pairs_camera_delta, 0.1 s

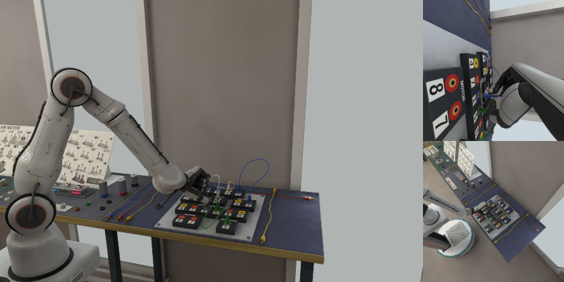R -11 236 1268, 72 56 42, -23 -37 90, 8, tips 24 45 154, 25 88 157, 9 62 104, -14 57 92, -31 56 81. Base. Camera 1477, -2 -97 -26

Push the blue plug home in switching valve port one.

position x=+0 y=-1 z=+0 rotation rx=+0.2 ry=-0.1 rz=+0.3 grip=+1 thumb thumb_x=+0 thumb_y=+0 thumb_z=+0 index index_x=+0 index_y=+0 index_z=+0 middle middle_x=+0 middle_y=+0 middle_z=+1 ring ring_x=+0 ring_y=+0 ring_z=+2 little little_x=+0 little_y=+0 little_z=+3 | base forward=+0 left=+0 turn_left=+0.0
